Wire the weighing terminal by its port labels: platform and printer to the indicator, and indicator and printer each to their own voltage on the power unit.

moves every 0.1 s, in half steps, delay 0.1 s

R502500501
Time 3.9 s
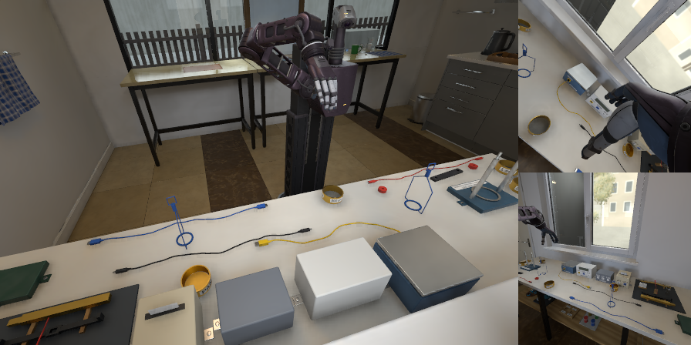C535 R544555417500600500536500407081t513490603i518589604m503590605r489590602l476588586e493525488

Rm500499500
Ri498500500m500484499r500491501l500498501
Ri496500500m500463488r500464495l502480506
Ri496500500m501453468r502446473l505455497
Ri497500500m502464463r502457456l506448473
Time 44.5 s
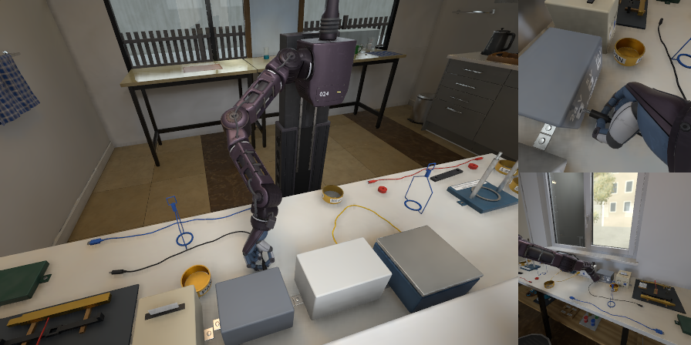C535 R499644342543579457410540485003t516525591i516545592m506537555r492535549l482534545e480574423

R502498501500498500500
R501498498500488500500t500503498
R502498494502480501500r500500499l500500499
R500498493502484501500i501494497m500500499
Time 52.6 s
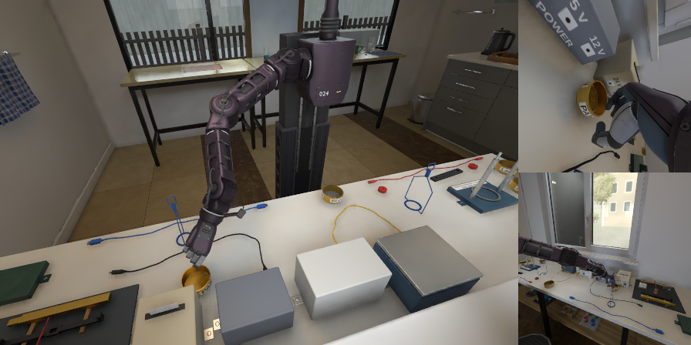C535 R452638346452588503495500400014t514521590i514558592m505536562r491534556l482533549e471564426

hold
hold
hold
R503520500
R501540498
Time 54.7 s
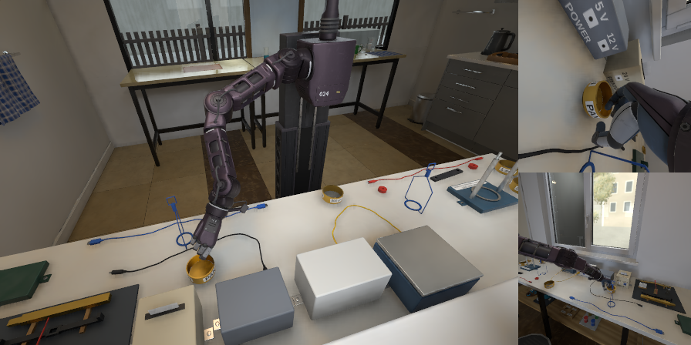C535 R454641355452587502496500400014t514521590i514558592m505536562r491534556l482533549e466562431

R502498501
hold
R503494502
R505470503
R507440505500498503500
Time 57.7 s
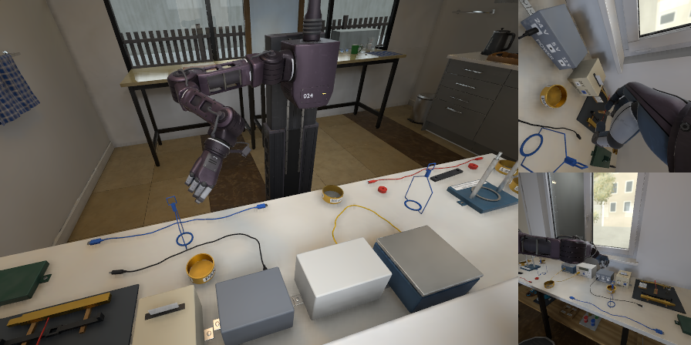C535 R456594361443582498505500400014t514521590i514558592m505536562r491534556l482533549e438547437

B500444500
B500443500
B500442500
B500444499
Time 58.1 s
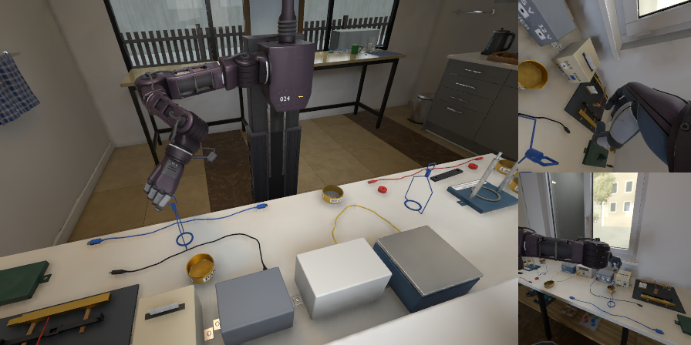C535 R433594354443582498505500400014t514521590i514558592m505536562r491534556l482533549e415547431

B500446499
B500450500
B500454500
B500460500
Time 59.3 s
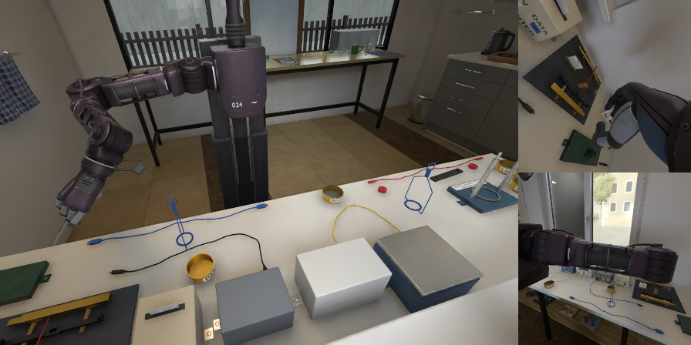C535 R394594343443582498505500400014t514521590i514558592m505536562r491534556l482533549e375547419

hold
R500526500
R502554501
R502578501
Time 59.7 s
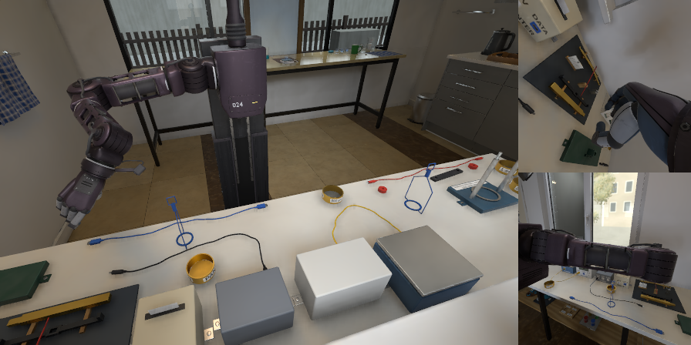C535 R394598343443582498505500400014t514521590i514558592m505536562r491534556l482533549e376548419

R500594503
R500602503
R499602502
R499596502
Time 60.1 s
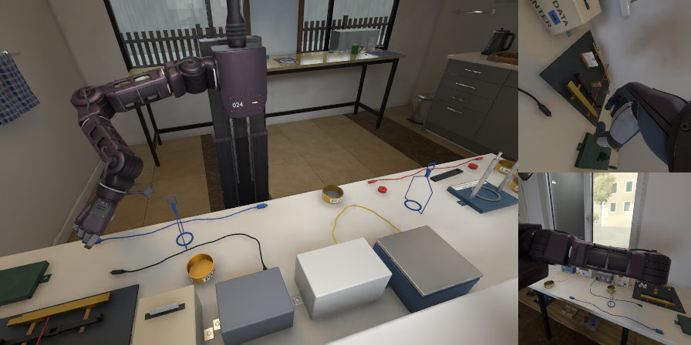C535 R393615343443582498504500400014t514521590i514558592m505536562r491534556l482533549e378553417

R500588503
R500566503
R500546503
R500522503
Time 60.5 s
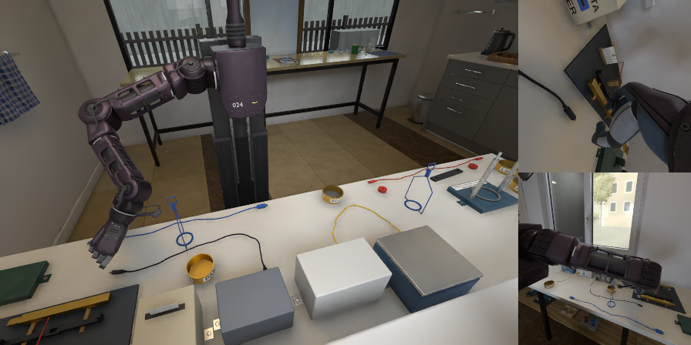C535 R393635344443582498504500400014t514521590i514558592m505536562r491534556l482533549e382562413

R502504501
R502498501500502500500
hold
hold
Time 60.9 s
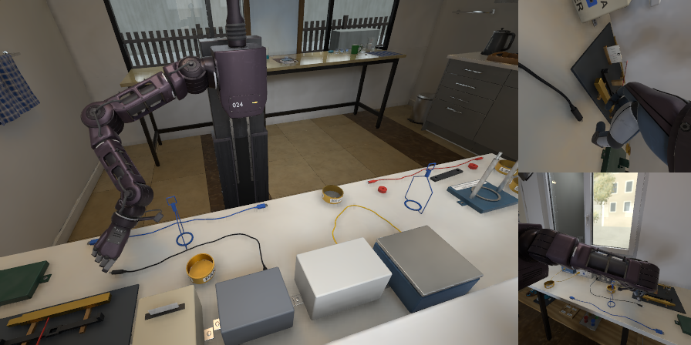C535 R393637344443582498504500400014t514521590i514558592m505536562r491534556l482533549e382562413

R503526500499496502500e509508491
R504554498497492500500
R505556496
R503546500500496500500
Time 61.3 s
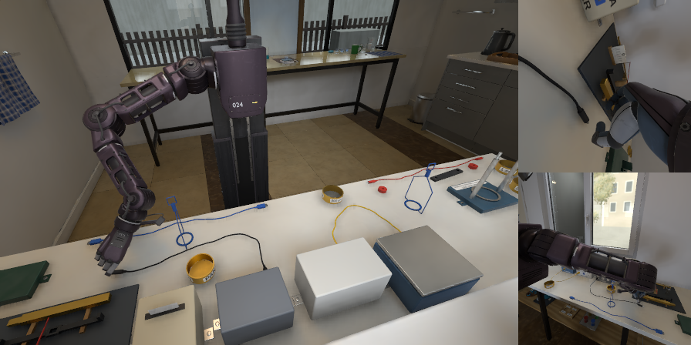C535 R393644343443582496507500400014t514521590i514558592m505536562r491534556l482533549e385566411

R503536500
R503528502
R502516501
hold
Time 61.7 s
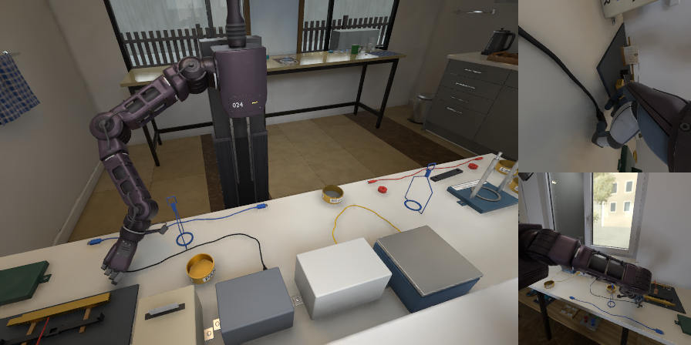C535 R393651343443582495508500400014t514521590i514558592m505536562r491534556l482533549e387569410

hold
Rt501505500i501495500
hold
hold
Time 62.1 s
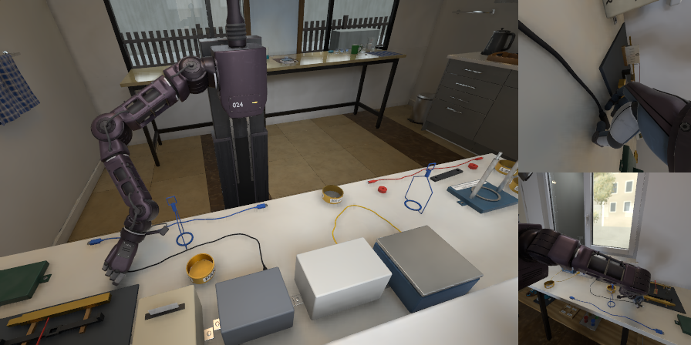C535 R393652343443582495508499400011t514523590i514556591m505536562r491534556l482533549e388570410

Ri500495500
Ri500495500
Rt500501500
Rt500502500i500495500
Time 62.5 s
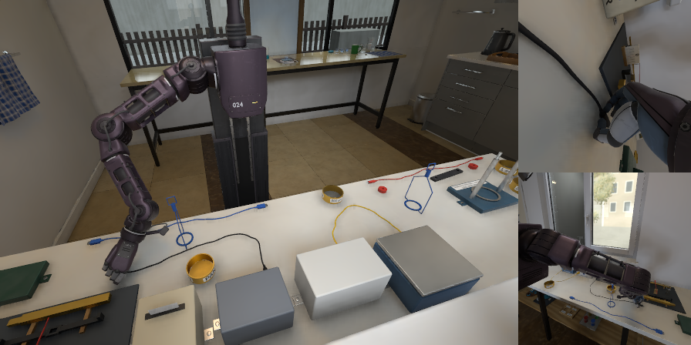C535 R393652343443582495508499400005t514526590i515551591m505536562r491534556l482533549e388570410

Rt500503500
Rt500503500i500495500
Rt500501499i500498499
Rt501505497i501495497m500500498r500500498l500500499
Rt502508495i502492495m500500497l500500498
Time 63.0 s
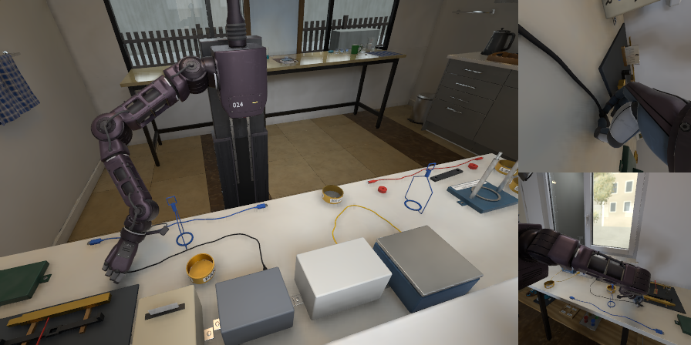C535 R393652343443582495508499400003t514527590i515548592m505536562r491534556l482533549e388570410

Rt501508496r500500497
Rt501509497i502491496m500500497l501500498
Ri501491496m500500497r500500498l501500498
R502500504r500500498
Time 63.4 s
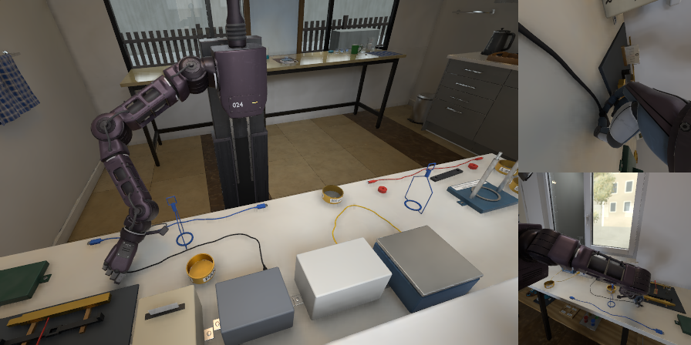C535 R393652343443582495508499400001t515528590i517548591m505536559r492533553l482533547e388570410

R500498503m500500497r500500498l500500498
R502484501500498500500
R503470500500492500500t500505498i501494497m500500497r500500498l500500498
R506462502500476500500t500503499i501496498r500500498
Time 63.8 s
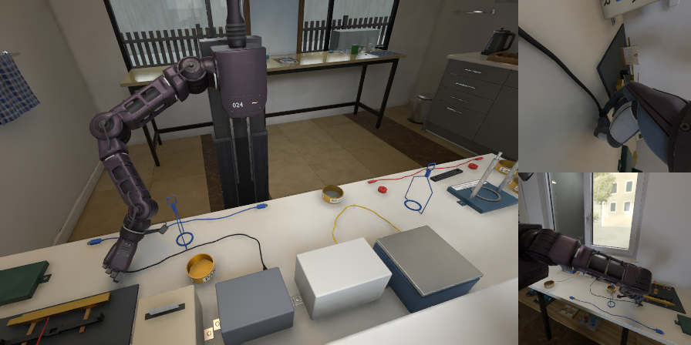C535 R393650343443582494510499400001t515528590i516548592m505536555r492533551l482533545e387569410

R508460503500458500500m500501499r500501498l500501499
R508458503500448500500
R510458502500446500500t500504498i500495497
R518458498501446498500t501506497i501494496m500501499r500501499l500501499
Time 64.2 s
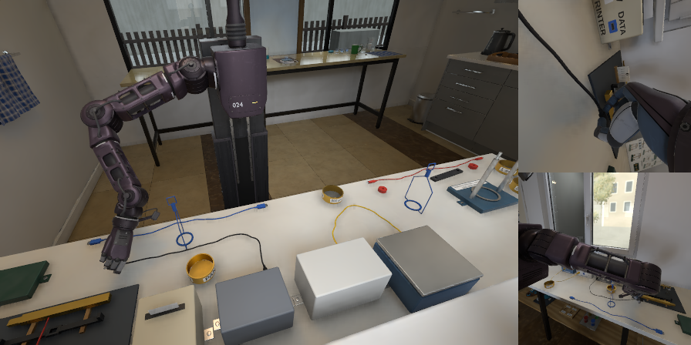C535 R395642343447582477539500408002t515528591i516548592m505537554r492534549l482534544e380562415

R528456495501446498500i501493496
R540452492500448500500t501507497
R555450488500446500500t500508496i501492495r500501499
R571454486501446498500t501509496i502491495
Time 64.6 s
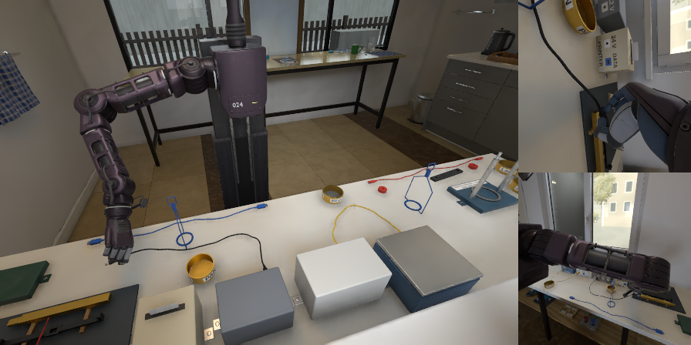C535 R402632341460582459572500431003t515528590i515548592m505538553r492535548l482535543e376555420

R584458486501446498500t500510496
R596464489500446500500r499501500e521464456
R598472493500450500500e531450441
R574480496500464500500
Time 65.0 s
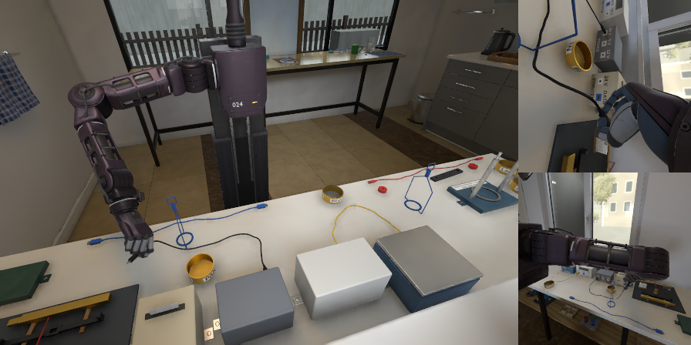C535 R421624338480583447593500464002t514528590i517548592m505538553r491536547l482535543e378549415

R544488499500478500500
R532492503502486501500t502507496
R533492501500486500500t502504498i500494497r500500499
R533494501500486500500
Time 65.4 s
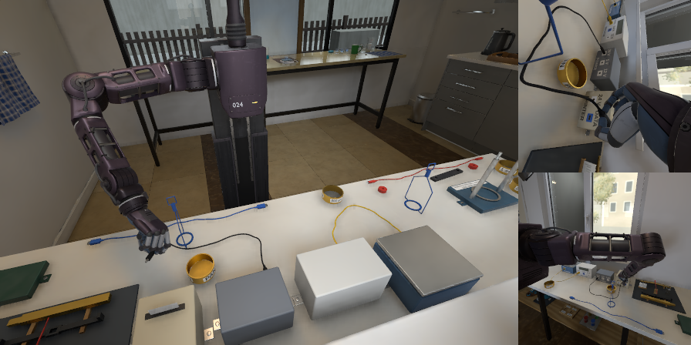C535 R431621337489583445598500480002t514528590i517548592m505538553r491536547l482535543e384541406

R534494500500486500500t501504499i500495498m500500501r500500501l500500501
R544492499502478501500
R564492499502462501500e536492467
R569504495503454500500e541512463
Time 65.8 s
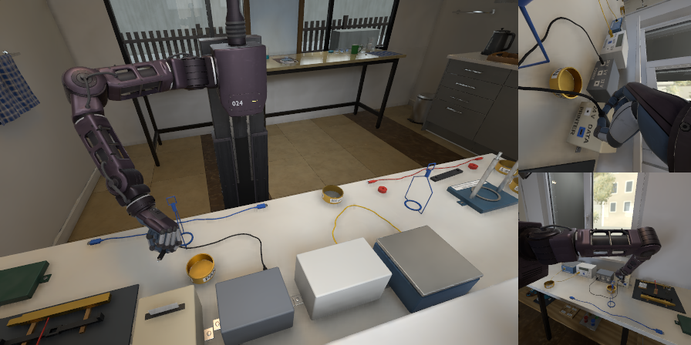C535 R440619336497582443600500494003t515527591i516547592m505538554r491536548l481535543e389536400

R553530491503452502500t500505498i501495497e540536464
R526542487502462501500
R501548488500474500500t500506497i501494496r500500499
R492534494498484499500t501507497i501493496m500500499e508546496
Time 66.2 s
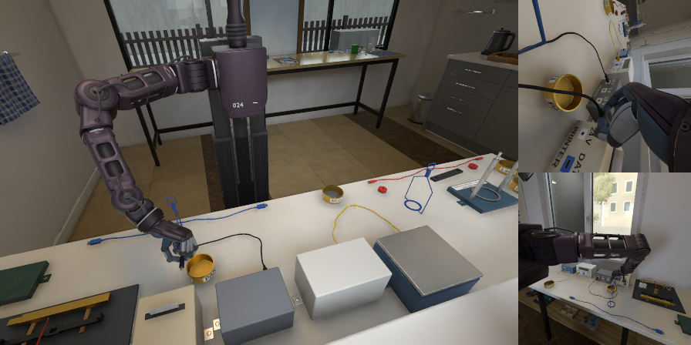C535 R449626334513583446597500524003t515528591i516547592m505538554r491536548l481535544e398543393

R494516498t500505498i500495497l500500499
Rl501500500
Rm500499501
R502498504
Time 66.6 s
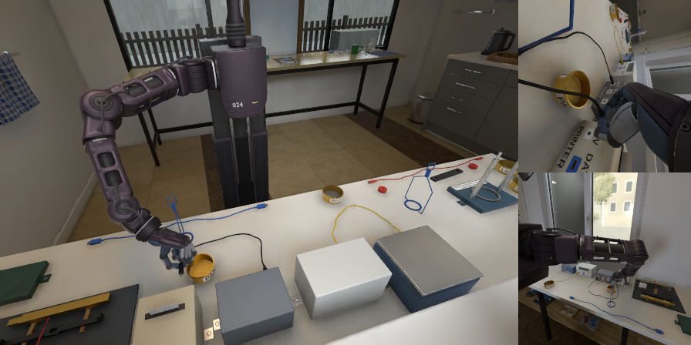C535 R448630333516583447596500529003t515528591i515548592m505538553r491536547l482535543e399548393

Rr500500501
hold
R501508498t501504498i501496497
R504528491i501496498l500499501
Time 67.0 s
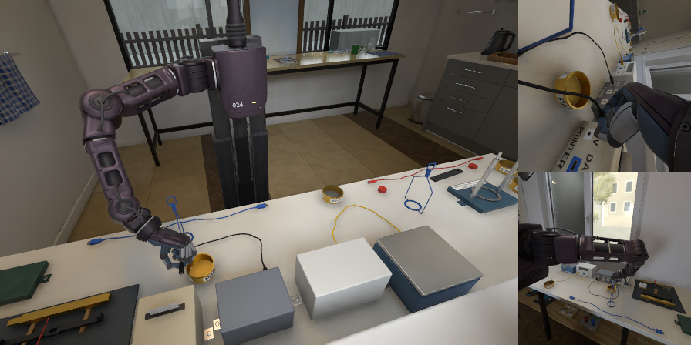C535 R448630333516583447596500529002t515528591i515548592m505537554r491536548l482535544e399548393

R505546486502500501500m500500501e523546492
R506554485t500503499r500499501
R505548482m500500501
R505532482m500500501
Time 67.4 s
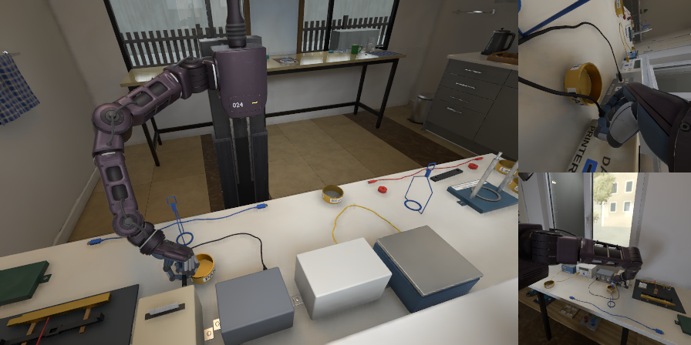C535 R449640330516584448596500529002t515527591i516548592m505537555r491535549l482534544e403557391

R505518486
Rm500500501l501500501
hold
hold
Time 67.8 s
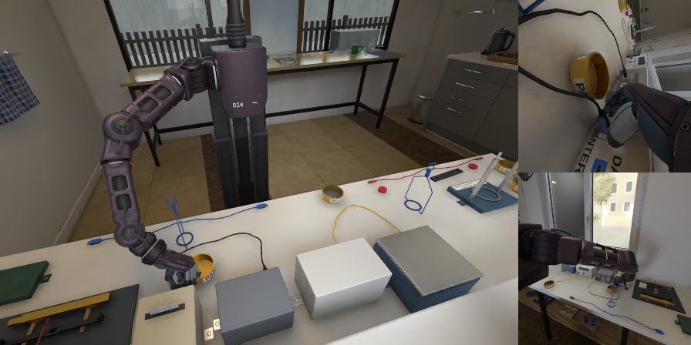C535 R449644327516583447596500529002t515527591i516548592m505537556r491535549l482534545e408562389

R502498501
Rt500504499r500500501
R503498500503500502500t501505498i501495497m500500499r500500499l500500499
R505498496507500505500r500501499
R506498495t501506498i501494497m500501498r500501498
